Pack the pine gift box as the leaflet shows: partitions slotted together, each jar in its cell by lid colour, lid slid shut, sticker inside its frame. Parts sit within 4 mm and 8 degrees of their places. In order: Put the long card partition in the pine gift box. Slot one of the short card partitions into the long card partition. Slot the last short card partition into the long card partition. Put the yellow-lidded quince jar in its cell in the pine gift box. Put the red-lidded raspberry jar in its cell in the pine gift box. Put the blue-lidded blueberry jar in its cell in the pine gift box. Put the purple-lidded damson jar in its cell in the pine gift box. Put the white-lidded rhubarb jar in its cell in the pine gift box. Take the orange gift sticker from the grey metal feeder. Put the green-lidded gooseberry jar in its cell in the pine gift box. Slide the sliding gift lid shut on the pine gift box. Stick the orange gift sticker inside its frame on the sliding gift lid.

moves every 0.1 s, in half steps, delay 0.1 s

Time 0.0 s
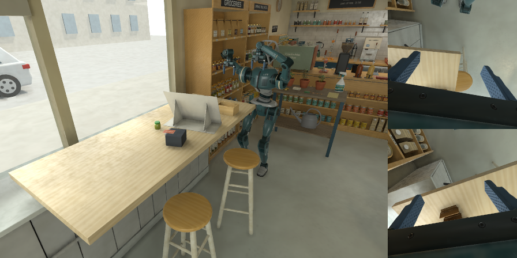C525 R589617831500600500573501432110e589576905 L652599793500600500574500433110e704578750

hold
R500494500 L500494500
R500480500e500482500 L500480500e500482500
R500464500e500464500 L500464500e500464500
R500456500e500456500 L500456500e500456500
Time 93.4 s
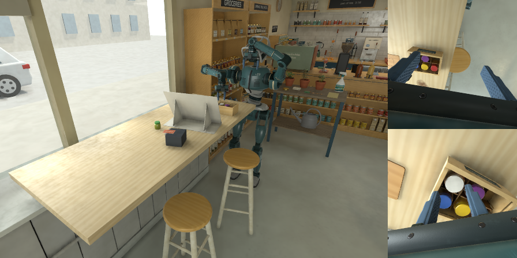C525 R557651728500600498600500510050e527597798 L619587737500600500582500443110e676566701

R428466557492566502500e485488585
R428466557490568504500e489494584
R428468555492568504500e493500578
R428468557492568506500e497502570
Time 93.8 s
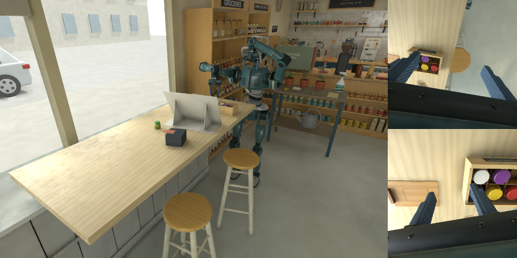C525 R542641739496600491592500461062e524594816 L619587738500600500582500443110e676566701

R426466559494568508500e501500566
R428466557494566508500
R426466557496566508500
R424466561496568508500
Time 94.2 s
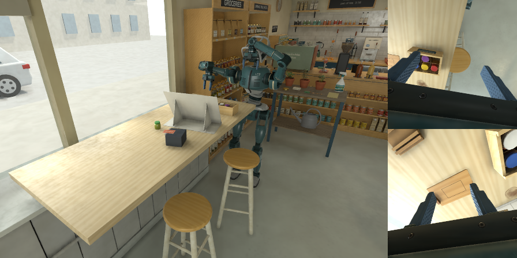C525 R526634752486598489561500421062e523595831 L619587738500600500582500443110e676566701

R424466561496568510500
R426466561498568510500
R427466563502568510500e505496520
R427466563502566510500e505492514
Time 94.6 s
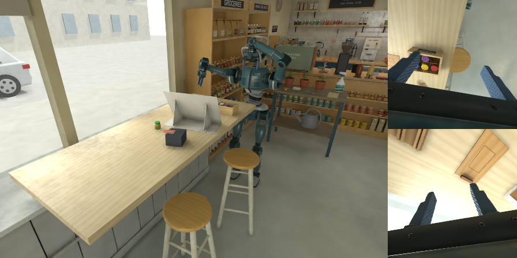C525 R509626765476597496513499401062e524596839 L619587738500600500582500443110e676566701

R432468559502564510500e504492506
R438470556504560508500e504490502
R452476542504546508500
R467484529504530506500
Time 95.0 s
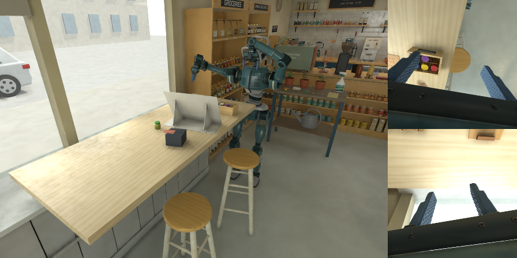C525 R494619779471595510465500406062e525594841 L619587738500600500582500443110e676566701

R483492513502514504500
hold
R500500500500500500500
hold
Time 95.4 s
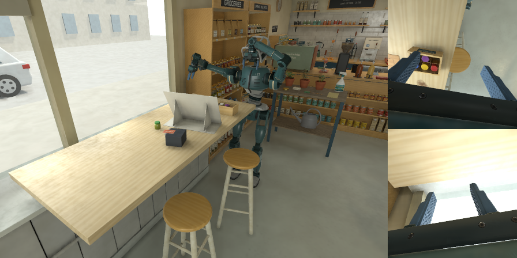C525 R490617782470594516452499412062e525594841 L619587738500600500582500443110e676566701

hold
B499502504
B497506511
B496510519
B494514526
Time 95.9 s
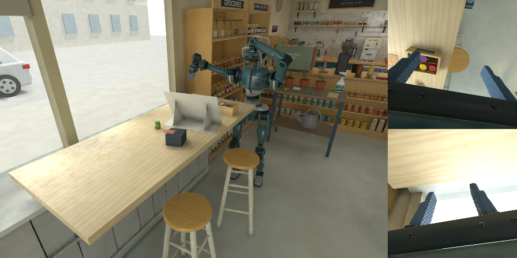C525 R491617779470594515454500411062e526594839 L622587737501600500583500445110e679566702

B492518533
B490522539
B488525546
B486527552
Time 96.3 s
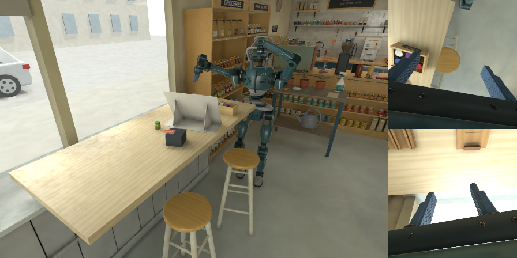C525 R504617760468594512464500407062e531594825 L638587732500600500589500454110e697566703

B485530557
B485532560
B484534564
B482536567
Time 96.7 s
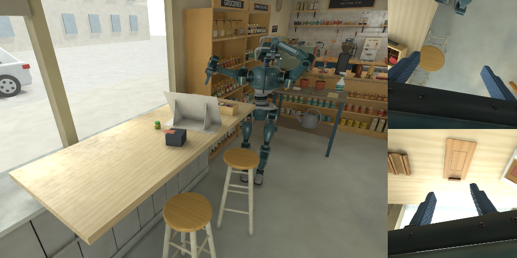C525 R529617733467594506481500402062e543594802 L666587729500600501595500470110e727566710

B481537569
B482536569
B482536568
B482535567
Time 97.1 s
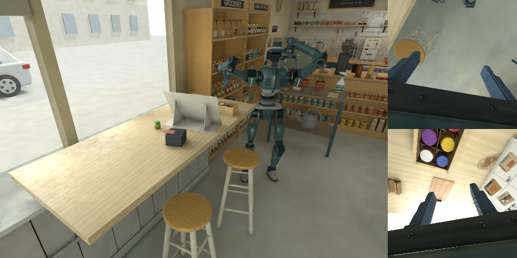C525 R564617706466594499502500400062e563594777 L699587732500600501600500491110e762566726

B482535566
B483534564
B485531559
B486529557
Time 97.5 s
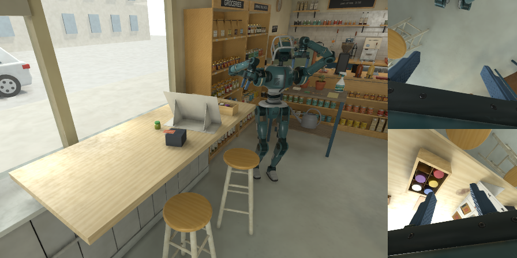C525 R602617689467594492522500402062e587594758 L729587741500600501599500511110e792566748

B487527551
B488525545
B490521539
R498500500 B492517532
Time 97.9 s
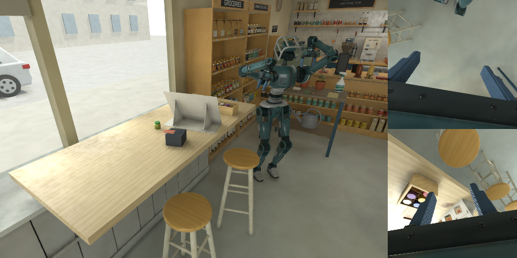C525 R632617681468594487536500407062e608594747 L750587751500600500597500526110e812566769

B494513525
B496510518
B498505510
B500502503
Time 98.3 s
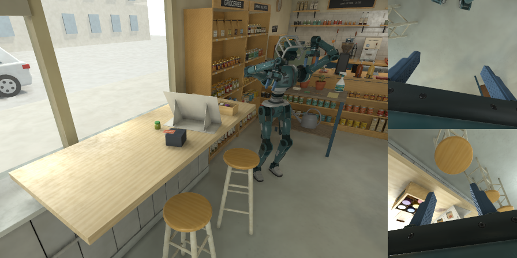C525 R646617679469594485543500410062e619594742 L759587757500600500595500532110e821566781

B504500498
B510501494
B517502491
B523503488
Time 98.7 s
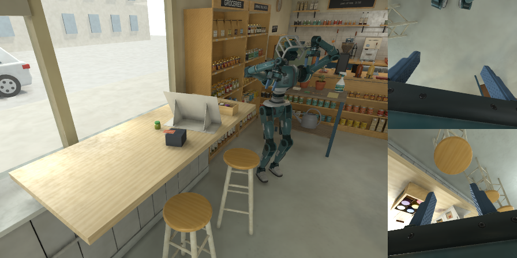C525 R646617677469594485542499409062e620594741 L759587755500600500595500532110e822566780

B528503485
B533503481
B538503479
B543503476
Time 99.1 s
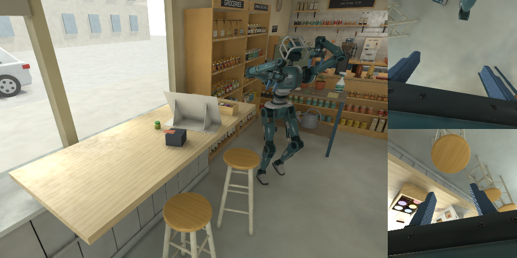C525 R644617669469594487537499407062e622594735 L761587741500600500596500527110e825566764

B548504473
B552504471
B556505469
B560505467
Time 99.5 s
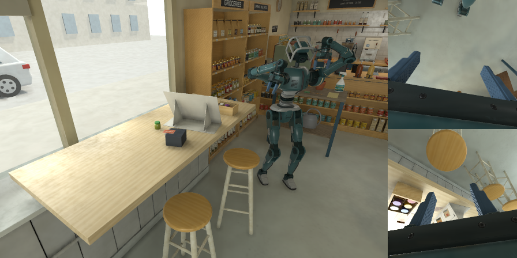C525 R640617657468594490529499404062e623594724 L763587718500600500598500519110e828566737

B564505465
B567504463
B569504462
B570505461
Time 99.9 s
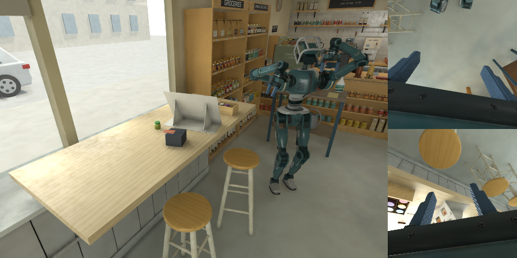C525 R633617640467594493518499402062e624594710 L762587688500600501600500508110e829566701

B571505460
B572505460
B572505460
B573505459
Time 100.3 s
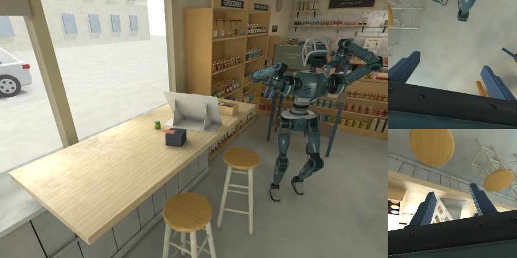C525 R623617624466594497506499400062e622594694 L757587655500600500600500495110e825566660

B571505460
B570505461
B569505462
B567505463
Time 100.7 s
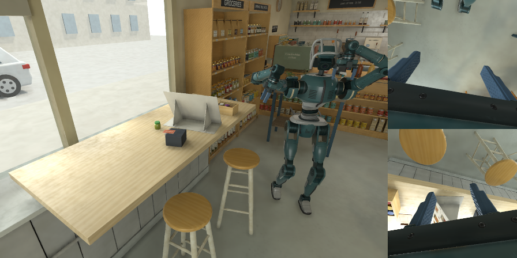C525 R611617609466594501494499400062e619594678 L748587623500600500599500483110e816566620

B563505465
B562504465
B557504468
B553504471
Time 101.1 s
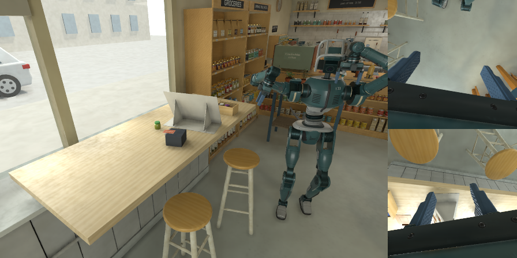C525 R599617596466594505483500401062e615594664 L736587596500600501596500473110e804566584

B550504472
B546504475
B540504478
B534503481
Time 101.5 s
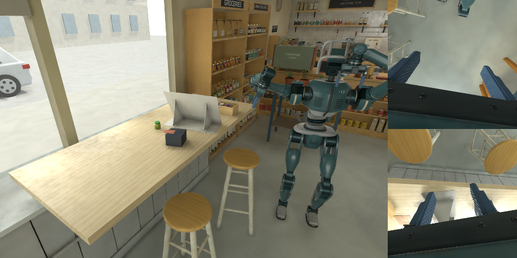C525 R589617587467594508475500403062e610594654 L726587576500600501594500465110e791566558

B529503483
B524502486
B518502490
B513501493
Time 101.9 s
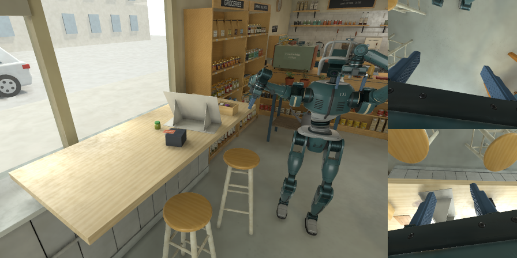C525 R583617583468594510471500404062e607594648 L719587565500600501592500460110e783566542

B507501496
B503500498
B505501498
B511501495
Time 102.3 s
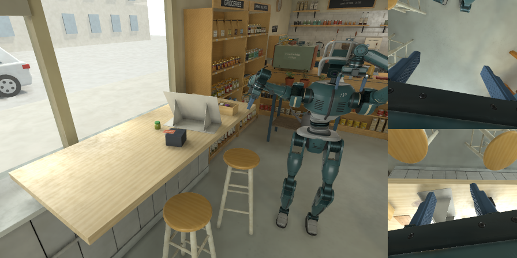C525 R582617582468594510469500405062e606594646 L718587563500600500591500459110e781566538

B518502490
B524502487
B529503484
B535503481
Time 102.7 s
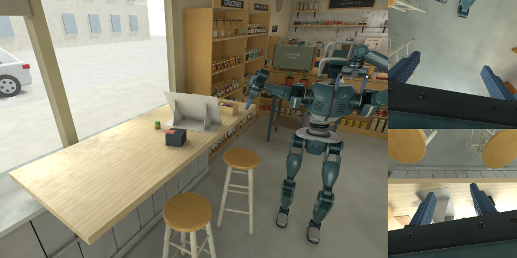C525 R578617579468594511467499406062e604594643 L713587555500600500590500456110e776566530

B540503479
B545504476
B549504474
B553504471
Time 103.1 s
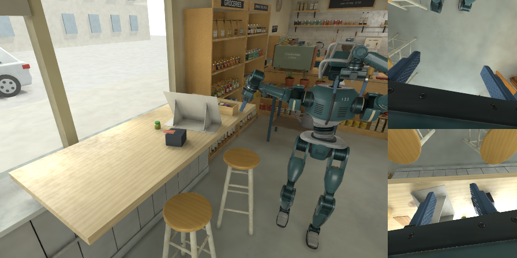C525 R568617573469594513460499408062e599594635 L701587540500600500587500450110e763566512

B556504469
B560505468
B563505466
B565505464
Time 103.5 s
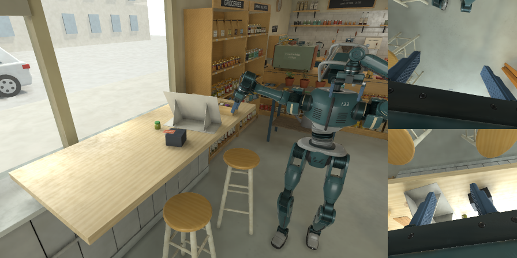C525 R554617566470594516451499413062e591594625 L683587520500600500582500442110e743566487

B569505463
B571505462
B572505461
B572505461
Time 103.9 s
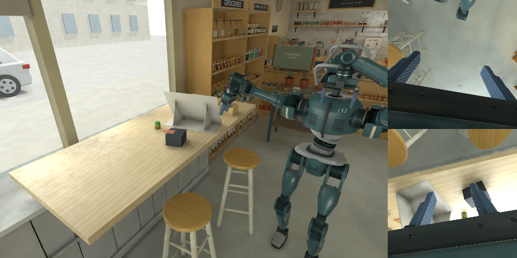C525 R536617558472594519442499419062e581594614 L660587498500600500574500433110e716566459

B572505461
B573505461
B572505461
B570505462
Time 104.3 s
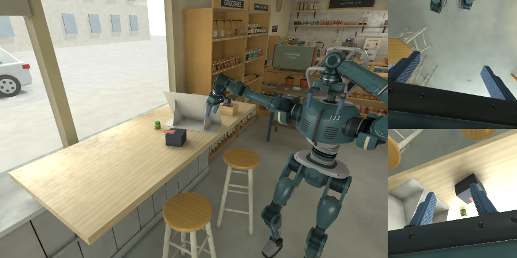C525 R517617553475594523432499426062e568594603 L633587479500600500566500425110e683566433

B569505463
B567505464
B563505466
B560505467
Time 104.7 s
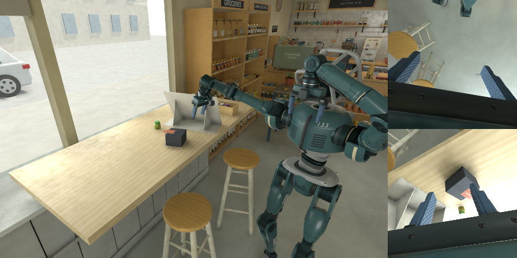C525 R499617550477594525425500434062e554594594 L605587463501600500557500418110e650566412

B557504468
B553504471
B549504474
B545504476
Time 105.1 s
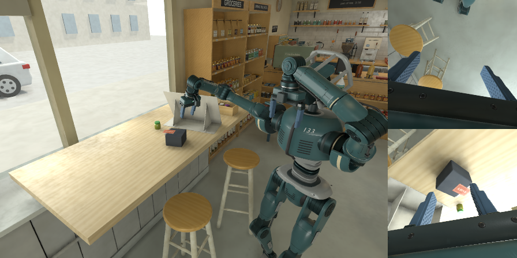C525 R484617550480594527419500442062e543594588 L581587454501600500549500413110e620566398

B540503478
B535503481
B529503484
B523502488
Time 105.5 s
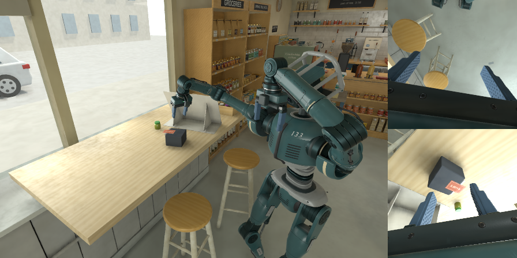C525 R473617551482594529415500447062e534594584 L564587448501600500543500410110e598566389

B517502491
B511501494
B506501496
hold
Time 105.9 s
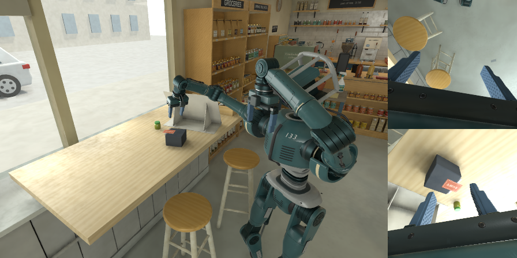C525 R469617551483594529414500449062e530594583 L557587446501600500541500409110e588566386

hold
hold
hold
hold
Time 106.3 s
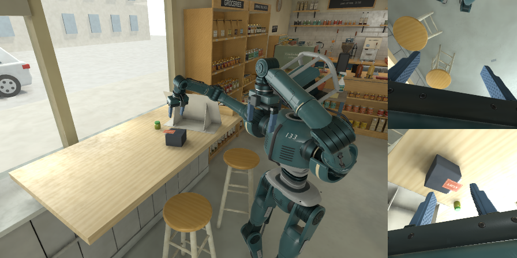C525 R469617551482594529414499449062e530594583 L557587446501600500541500409110e588566386

hold
hold
B501501501
B507504507
B517510518
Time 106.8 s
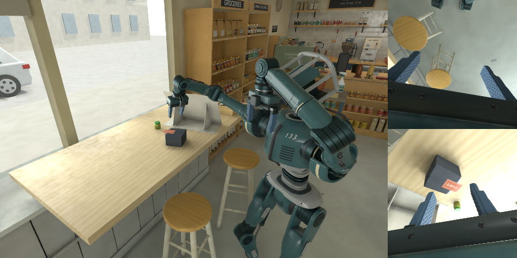C525 R469617551482594529414499449062e530594583 L557587446500600500541500409110e588566386

B529518531
B539524542
B546529549
B550532553
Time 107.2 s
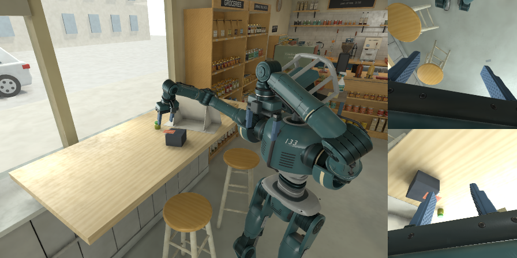C525 R454617521479594527420499441062e514594564 L553587426500600500550500414110e589566372

B552534555
B550533554
B546530551
B540526544
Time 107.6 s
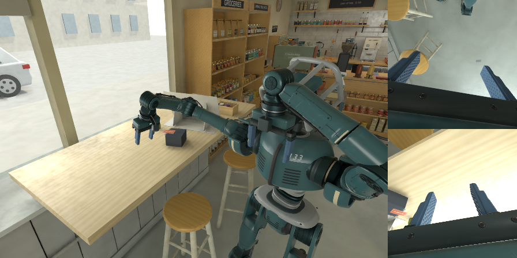C525 R436617470475594523431500428062e489594523 L549587393501600500564500423110e594566346

B531519534
B522513524
B510506512
B505503498
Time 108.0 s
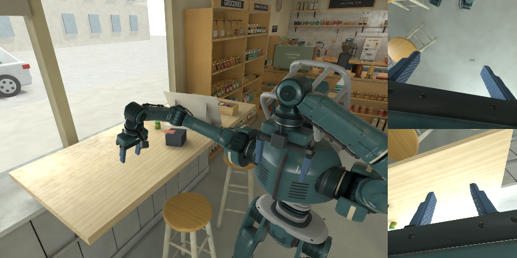C525 R430617441473594521438500422062e476594494 L550587374500600501571500429110e600566330

B509503485
B520506472
B531509460
B539512450
